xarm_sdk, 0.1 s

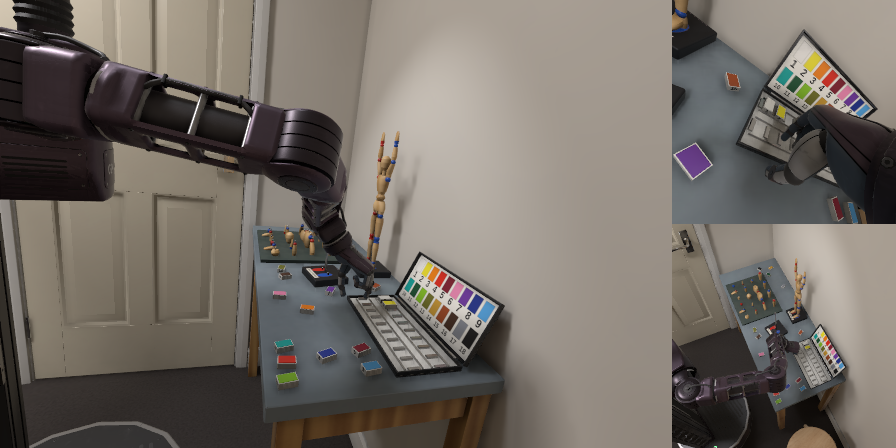R 577 -147 41, 1 0 -100, 88 -48 1, 25, tips 12 13 104, 13 65 105, 6 37 62, -8 34 56, -18 33 50. Base. Camera 177 -667 345, 52 83 -22, 86 -50 12
arm.set_servo_cartesian([576.8, -147.0, 41.4, 179.5, -0.2, 61.3])
arm.set_gripper_position(265)
arm.move_thumb(12.2, 13.2, 104.2)
arm.move_index(12.6, 64.9, 105.4)
arm.move_middle(5.5, 36.8, 62.1)
arm.move_ring(-8.1, 33.6, 55.6)
arm.move_little(-17.9, 32.7, 49.8)
base.move(0.0, 0.0, 0.0)

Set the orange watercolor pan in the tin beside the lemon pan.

arm.set_servo_cartesian([527.7, -136.3, 40.8, 180.2, 0.2, 60.3])
arm.set_gripper_position(263)
arm.move_thumb(12.2, 13.3, 104.2)
arm.move_index(12.6, 65.4, 105.5)
arm.move_middle(5.5, 36.8, 62.2)
arm.move_ring(-8.1, 34.0, 55.0)
arm.move_little(-17.4, 32.8, 49.0)
